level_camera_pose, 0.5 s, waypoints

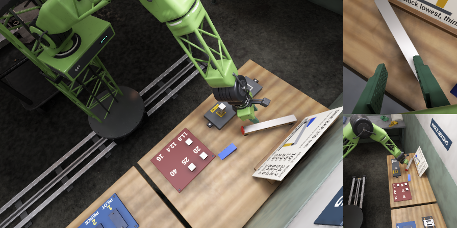R 233 836 373, 51 86 -5, -7 -2 -100, 44. Base. Camera 931, -13 89 43, 99 14 0
R558709343551586495493498400044 B500500500

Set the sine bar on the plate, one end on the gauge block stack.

R573717339569571515521500402044
